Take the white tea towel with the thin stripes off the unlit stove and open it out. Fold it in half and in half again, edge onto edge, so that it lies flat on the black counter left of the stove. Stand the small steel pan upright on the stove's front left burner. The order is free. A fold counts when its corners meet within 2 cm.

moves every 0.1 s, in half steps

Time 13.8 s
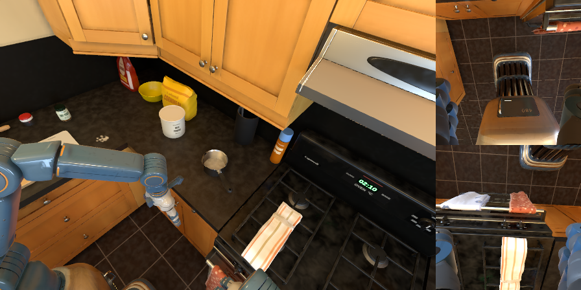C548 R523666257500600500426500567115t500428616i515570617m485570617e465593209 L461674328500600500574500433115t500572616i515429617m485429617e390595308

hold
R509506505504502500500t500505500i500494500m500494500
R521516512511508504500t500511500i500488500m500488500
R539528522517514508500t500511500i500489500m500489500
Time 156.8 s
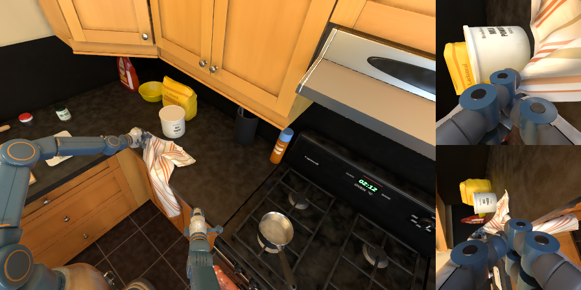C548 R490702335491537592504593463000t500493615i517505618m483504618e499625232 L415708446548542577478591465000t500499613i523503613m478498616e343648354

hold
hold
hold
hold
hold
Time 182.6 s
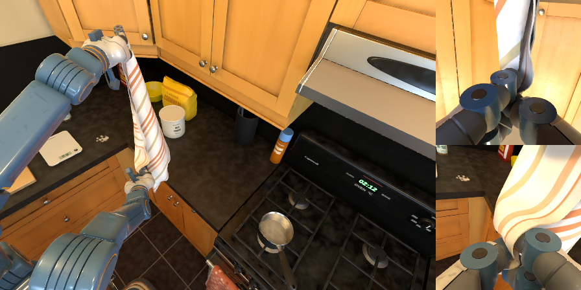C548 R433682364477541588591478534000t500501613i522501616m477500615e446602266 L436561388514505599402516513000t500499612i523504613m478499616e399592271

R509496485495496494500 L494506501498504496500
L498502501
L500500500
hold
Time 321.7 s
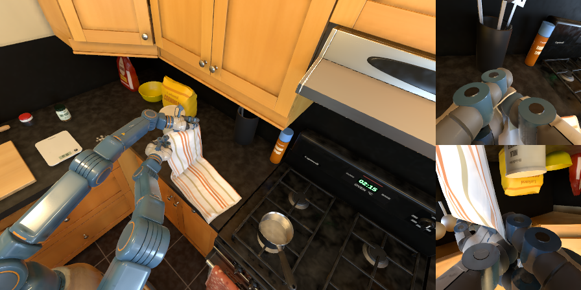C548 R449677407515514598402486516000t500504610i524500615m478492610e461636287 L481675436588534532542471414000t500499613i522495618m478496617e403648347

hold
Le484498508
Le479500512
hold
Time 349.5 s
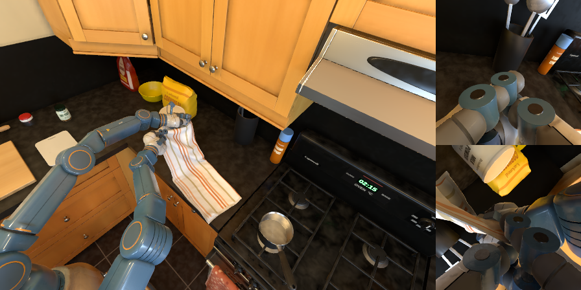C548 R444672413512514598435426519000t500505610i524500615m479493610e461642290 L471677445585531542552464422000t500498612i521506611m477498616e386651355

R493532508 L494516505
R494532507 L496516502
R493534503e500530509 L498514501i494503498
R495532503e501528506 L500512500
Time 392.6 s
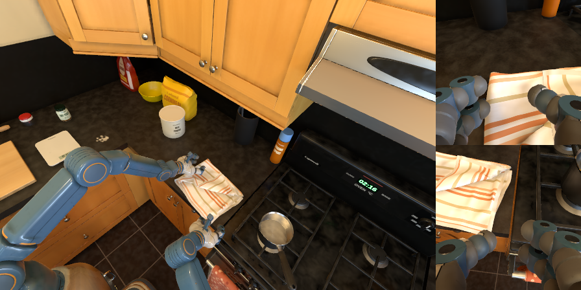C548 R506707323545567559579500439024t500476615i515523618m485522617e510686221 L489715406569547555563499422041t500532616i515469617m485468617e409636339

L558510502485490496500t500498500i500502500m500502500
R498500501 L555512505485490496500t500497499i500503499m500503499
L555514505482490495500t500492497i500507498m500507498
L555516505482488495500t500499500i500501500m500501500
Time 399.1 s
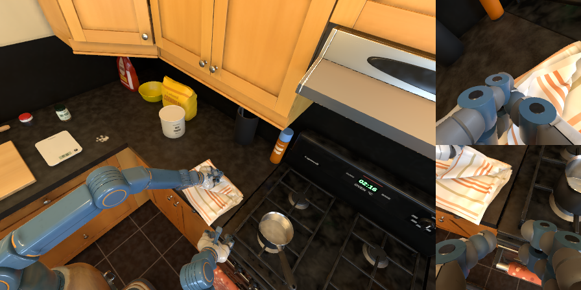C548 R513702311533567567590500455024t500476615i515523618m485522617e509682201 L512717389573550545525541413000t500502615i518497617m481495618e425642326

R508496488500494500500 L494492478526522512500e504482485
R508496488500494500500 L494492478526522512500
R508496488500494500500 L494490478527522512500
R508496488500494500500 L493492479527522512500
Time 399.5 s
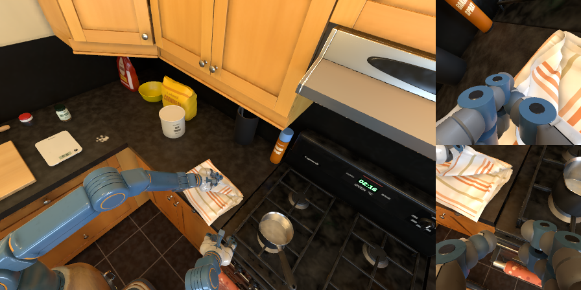C548 R514701309530567568591500460024t500476615i515523618m485522617e509681197 L511715385576548543506560421000t500502615i518497617m481495618e427638323

R508496488500494500500 L494494477527522510500
R508496488500496500500 L494494477527522510500
R508496488500496500500 L494494478527522512500
R510496489500494500500 L494494478527522512500
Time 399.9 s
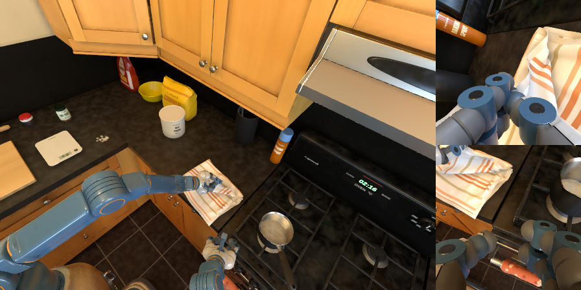C548 R516701306527567569593500463024t500476615i515523618m485522617e508680193 L509714380579546539488575435000t500502615i518497617m481495618e429635318

R508498490500494500500 L493496479525520511500
R507498490500494500500 L493496481521520508500
R505498491 L495496485518516505500
R502498495 L498496490513510505500
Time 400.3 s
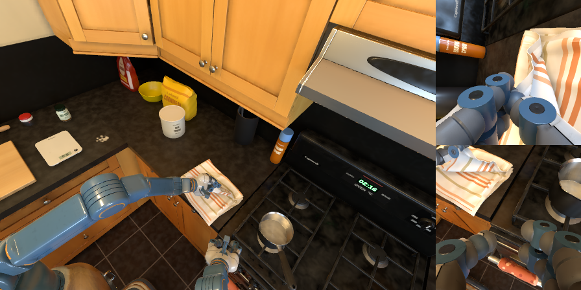C548 R518700304525567570594500466024t500476615i515523618m485522617e507679190 L508713376582545536476583450000t500501615i518497617m481495618e430633315

R501498497 L499498494
hold
hold
hold
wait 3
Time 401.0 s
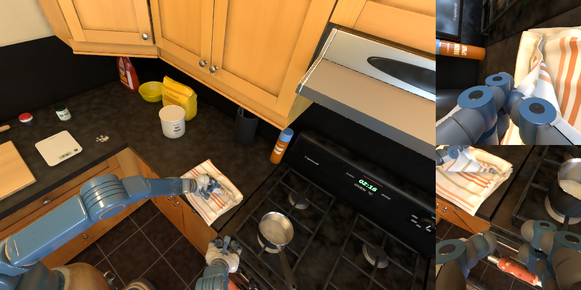C548 R518700304525567570594500466024t500476615i515523618m485522617e507679190 L508713376582545536474584452000t500501615i518497617m481495618e430633314

L498500496507504501500
L498502490513510505500
L494504483520516506500e515506480
L493504481525518506500
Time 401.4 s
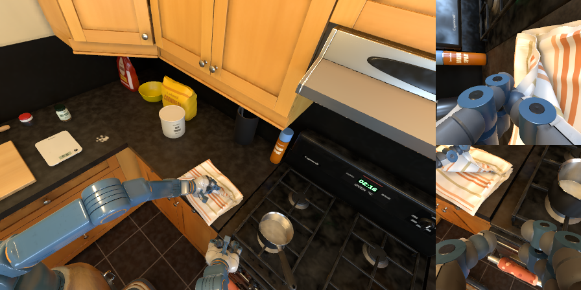C548 R518700304525567570594500466024t500476615i515523618m485522617e507679190 L508714373583544533468588465000t500501614i518497617m481495618e432634311

L496504478528520507500
L494506478528520507500
L494506478528522507500
L495506480528522509500
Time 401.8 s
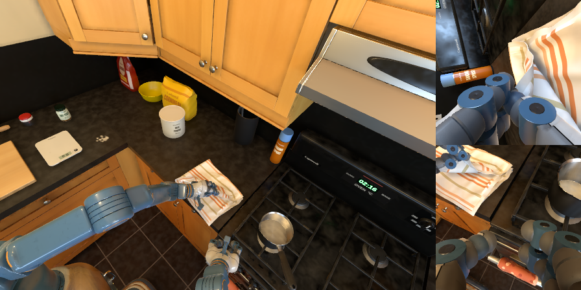C548 R518700304525567570594500466024t500476615i515523618m485522617e507679190 L507715368586542529459591490000t500501614i518497617m481496618e435635307

L497506479528520509500
L494508478526520508500
L494506478528522507500
L494508478528522507500e515518475
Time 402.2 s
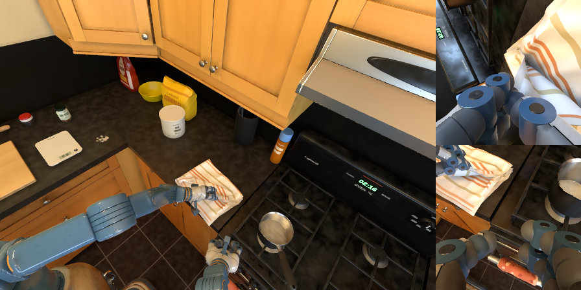C548 R518700304525567570594500466024t500476615i515523618m485522617e507679190 L506716364587542525454588513000t500501614i518497617m481496618e437637303

L496512478528520504500e516520473
L498512477528520504500e514520478
L497512479528520504500
L496514478528520504500
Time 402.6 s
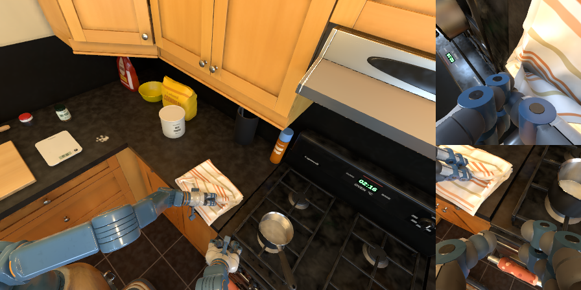C548 R518700304525567570594500466024t500476615i515523618m485522617e507679190 L505720359589541519455579542000t500501614i518497617m481496618e441641297

L497512479527518505500
L498510481524518504500
L497510484520514504500
L498506490514508502500
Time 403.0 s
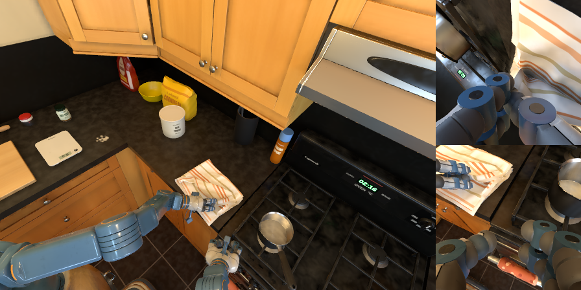C548 R518700304525567570594500466024t500476615i515523618m485522617e507679190 L505722355590541516458569559000t500501614i518497617m481496618e443645294

L500502496
L499502498502502499500
hold
hold
hold
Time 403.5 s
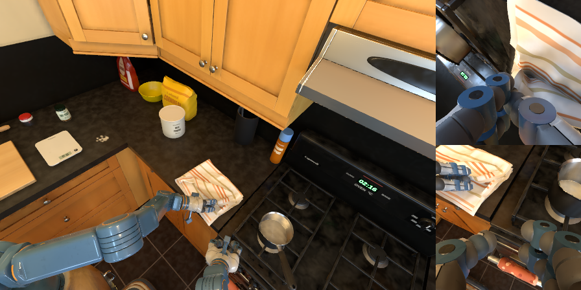C548 R518700304525567570594500466024t500476615i515523618m485522617e507679190 L505722355590540515459568561000t500501614i518497617m481496618e443646293

hold
hold
L500502491507504501500
L499508483514510502500
L498512477517512503500
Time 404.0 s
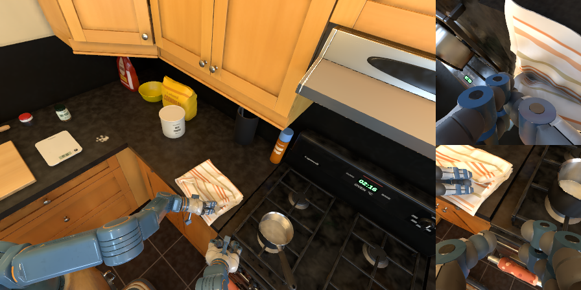C548 R518700304525567570594500466024t500476615i515523618m485522617e507679190 L505724352590540514462563568000t500501614i518497617m481496618e444647292

L498512477517512503500
L498512477519514502500e509522476
L498510477519514502500
L499510478516512501500
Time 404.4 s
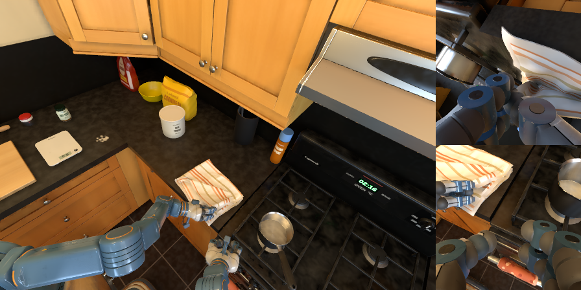C548 R518700304525567570594500466024t500476615i515523618m485522617e507679190 L504726347591541510468552579000t500501614i518497617m481496618e445651287

L499508483513510500500
hold
L499500498
hold
hold
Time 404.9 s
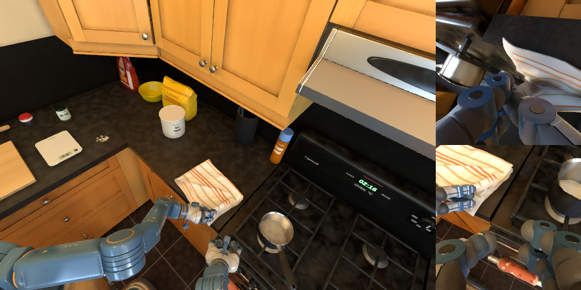C548 R518700304525567570594500466024t500476615i515523618m485522617e507679190 L504727346591540509470549582000t500501614i518497617m481496618e446653285

L498504492505504502500
L495508485510508502500
L493508481512508501500
L493508481512508501500
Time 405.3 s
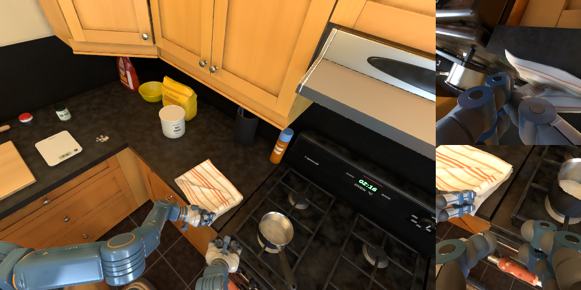C548 R518700304525567570594500466024t500476615i515523618m485522617e507679190 L503729343591541507474542587000t500501614i518497617m481496618e446654283

L495508480511508499500
L495508485511506499500
L496504491
L498500496502502499500
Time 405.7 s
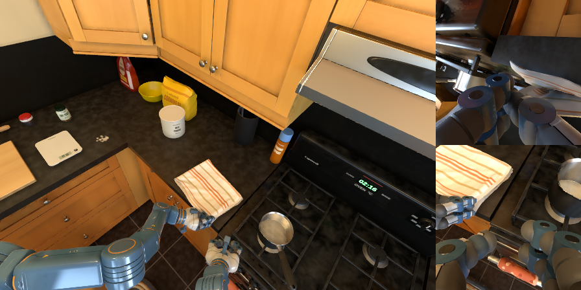C548 R518700304525567570594500466024t500476615i515523618m485522617e507679190 L502730340591541506477537590000t500501614i518497617m481496618e447656280

L499500498500502500500
L500500500
hold
hold
L501498502t500494496i498505498m502506497
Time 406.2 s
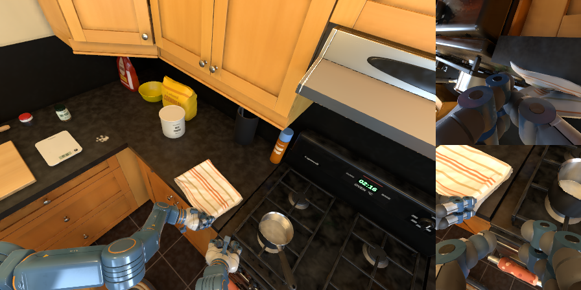C548 R518700304525567570594500466024t500476615i515523618m485522617e507679190 L503730340591541506478537590000t500501614i518497617m481496618e447656280

Lt500503500i498497501m502498500
L501500502t500517502i498485502m502486501
L503500501t500525501i498479500m502480500
L502498499t500525501i498481501m504478500
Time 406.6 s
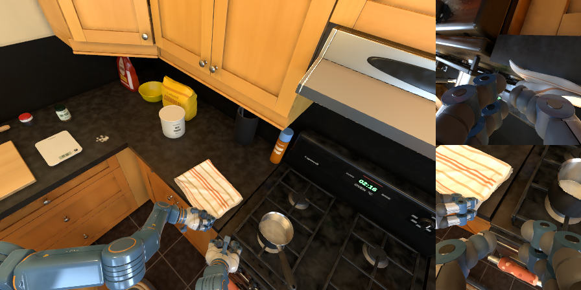C548 R518700304525567570594500466024t500476615i515523618m485522617e507679190 L503730341591541506478537590009t500517616i516485618m482486618e447656281

L502498495t500515499i499485500m503481500
L500498491t500507499i499492499m502491499
L499498487t500502500m501497499
L500498487
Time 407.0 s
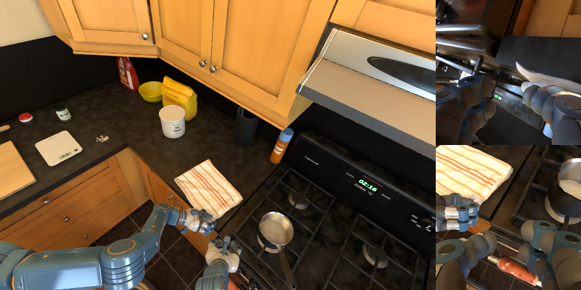C548 R518700304525567570594500466024t500476615i515523618m485522617e507679190 L503730338591541506478537590030t500527616i515475617m485475617e447655279

L500498485i500499500
L497500484
L498500481e501502482
L496500478e500500476
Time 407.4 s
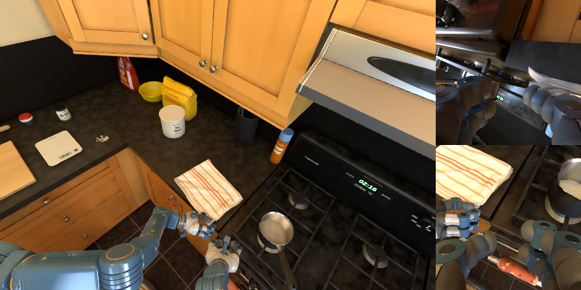C548 R518700304525567570594500466024t500476615i515523618m485522617e507679190 L503730335591541506478537590030t500527616i515475617m485475617e447655276

L494500478
L496500486
L497500495
hold
hold
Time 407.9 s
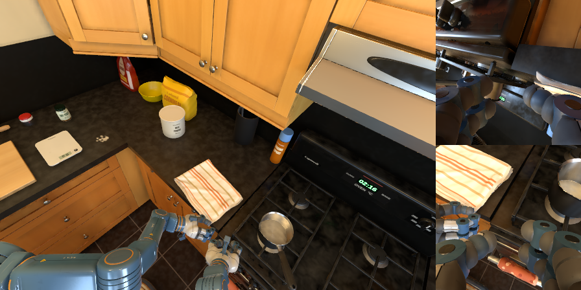C548 R518700304525567570594500466024t500476615i515523618m485522617e507679190 L502730332591541506478537590030t500527616i515475617m485475617e447655273

L497498499
L485490487494496501500
L474480477490492502500
L470474478487490501500
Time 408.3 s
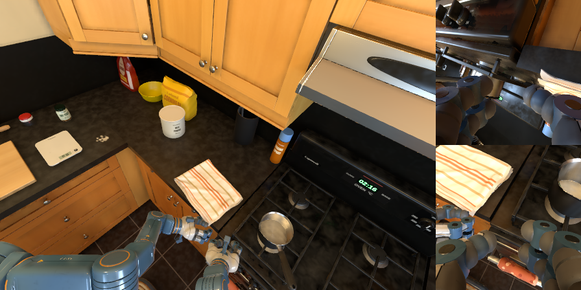C548 R518700304525567570594500466024t500476615i515523618m485522617e507679190 L499727329591542507474541587030t500527616i515475617m485475617e446651271

L472474487484488503500
L472476493479484503500
L470476496477482502500
L469474499477480502500e486456498
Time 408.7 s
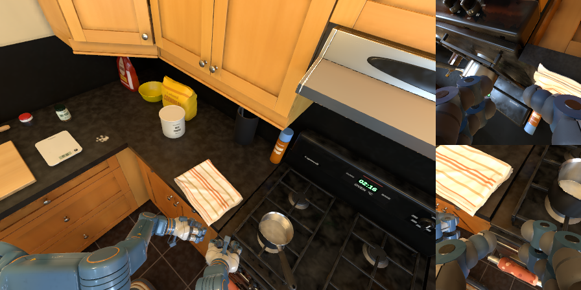C548 R518700304525567570594500466024t500476615i515523618m485522617e507679190 L492722328589545512463554576030t500527616i515475617m485475617e443641270

L471474500477482502500
L479478498483486501500
L485486500487490501500
hold
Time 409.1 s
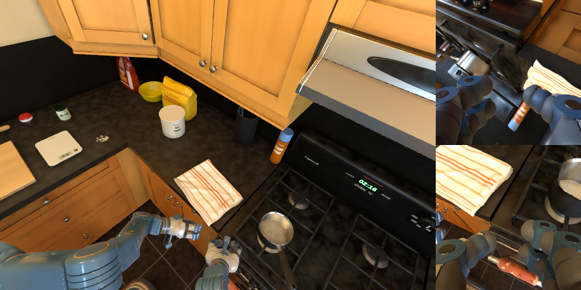C548 R518700304525567570594500466024t500476615i515523618m485522617e507679190 L488718327587547515455562564030t500527616i515475617m485475617e440633271

hold
L500500500500500500500
hold
R500500504 L500500500502500499500
R500502524500502500500e507510525 L500508500507502497500
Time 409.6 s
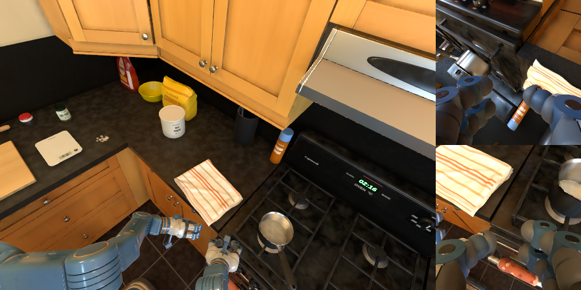C548 R518700305525567570594500466024t500476615i515523618m485522617e507679191 L488718328587547515456562565030t500527616i515475617m485475617e440633271

R501506546500504500500e513512551 L501516502513504494500
R505510564500508500500e515512566 L502520504516504492500
R507510572502510499500 L503524503520504491500
R504510575502510499500 L503526501522506490500
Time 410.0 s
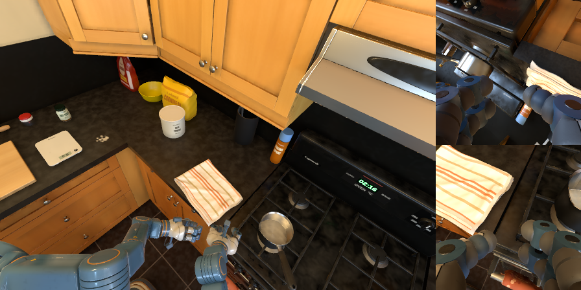C548 R519703320529566569592500461024t500476615i515523618m485522617e510681204 L488723328590539518462555574030t500527616i515475617m485475617e443641269

R504508575502510499500 L503524501520506491500
R504510575500510500500e502510581 L502524504520504491500
R503510573500510500500e497514579 L502526504520504491500
R505510573502510499500 L503526501520506491500
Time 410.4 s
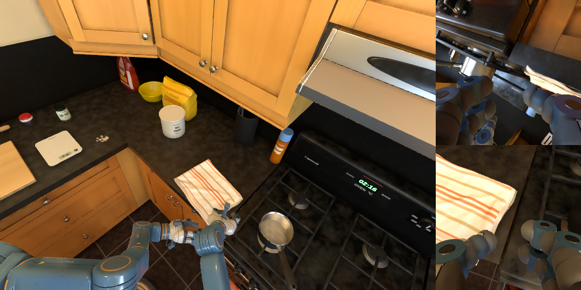C548 R520705336534566566589500454024t500476615i515523618m485522617e510683222 L489729329593530519468545584030t500527616i515475617m485475617e446653269

R504508571502508499500 L503524501520506491500
R503506558502506499500 L503520501516504492500
R502504543502506499500 L501512502513502494500
R501502522 L500506500
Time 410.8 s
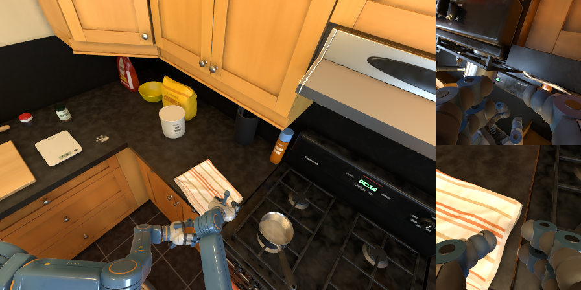C548 R521707348538566565586500450024t500476615i515523618m485522617e508682236 L490733329595523520473536589030t500527616i515475617m485475617e447661269

hold
hold
hold
R498510514500502500500 L488492508493496499500
R496522530501504502500e488516532 L475484518485492500500e500480513
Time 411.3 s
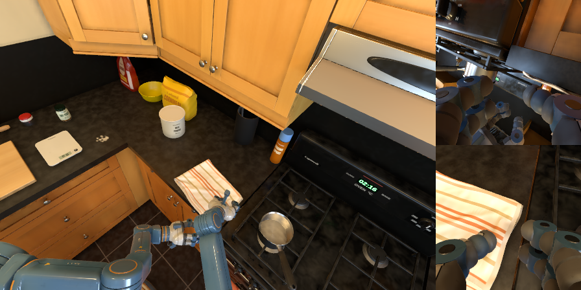C548 R521708349538565565586500449024t500476615i515523618m485522617e508683238 L489732330595523520472538588030t500527616i515475617m485475617e447661270

R494532545499504503500e483522543 L466478527477488502500e500468520
R493538552500504504500 L461472531472486502500
R491540553502506504500 L458472533472484502500
R491542553502506504500 L458474533472484502500
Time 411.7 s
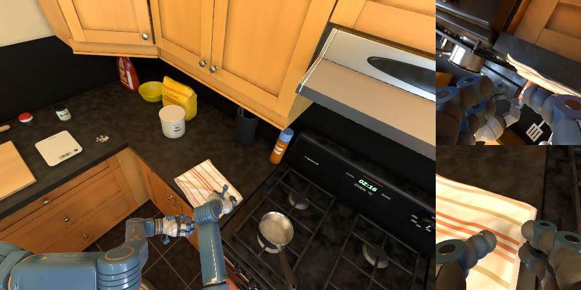C548 R520716360539567564584503446024t500476615i515523618m485522617e503687249 L480727336592529525463554575030t500527616i515475617m485475617e446652275

R493540552502506504500 L460472532472486502500
R494538545501506502500 L460474534474486501500
R496528528 L467478528478486499500e489466529
R498518514 L473484523479488498500e490474522
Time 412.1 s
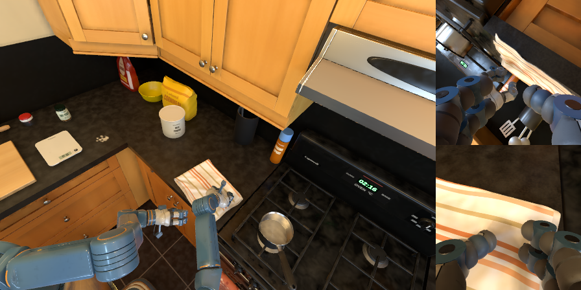C548 R518724370540567562582505443024t500476615i515523618m485522617e497689258 L472722343589535529455567559030t500527616i515475617m485475617e444643283

R499512507 L476486520481488498500
R500510504 L475486522482488499500
R500508504 L477486522482488499500
R500510504 L477488522484488499500
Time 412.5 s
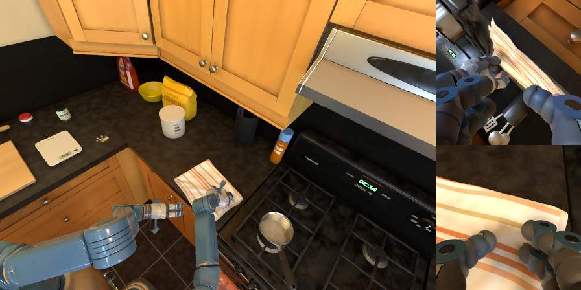C548 R518727371540567563582505443024t500476615i515523618m485522617e496690260 L467719348587538532451575544030t500527616i515475617m485475617e441637289

R499510503 L477488522484488499500
R499512503 L477486522481488498500
R500512504 L475486522481488498500e485476520
R499512503 L475486522484488499500
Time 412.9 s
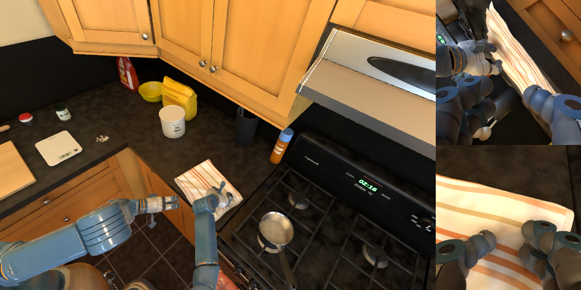C548 R518729372540567563582505443024t500476615i515523618m485522617e495691261 L461716353584541535449581528030t500527616i515475617m485475617e437631294

R501510502 L482488517487490500500
R501506502501500502500 L484492514488492499500
L491494509493496499500
R499500498
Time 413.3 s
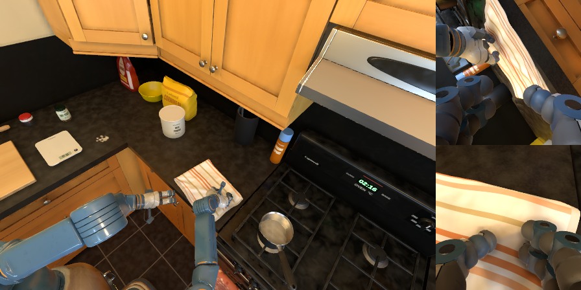C548 R518731373539567563582506443024t500476615i515523618m485522617e495692261 L458714356582544536448583518030t500527616i515475617m485475617e435628297

R501500497
hold
hold
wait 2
R500500500
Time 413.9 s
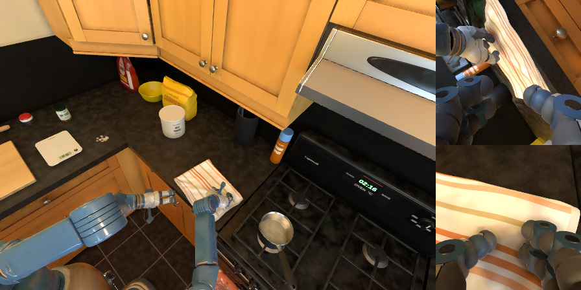C548 R519731373539567563582506443024t500476615i515523618m485522617e495692261 L458714356582544536448583519030t500527616i515475617m485475617e435628297

R500502500
L498500501
R500502500
R502500504
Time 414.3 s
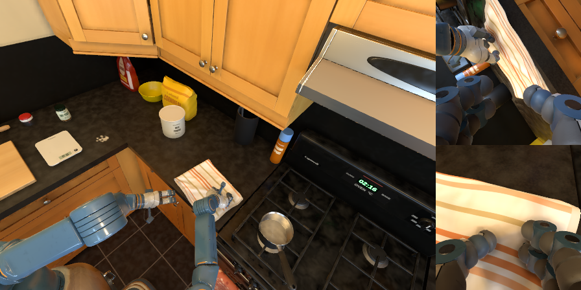C548 R519732373540567563582505443024t500476615i515523618m485522617e494692261 L458714357582544536448583519030t500527616i515475617m485475617e435628297

R503500505
R503500507
R502500508
R501500506m499501501e493506508
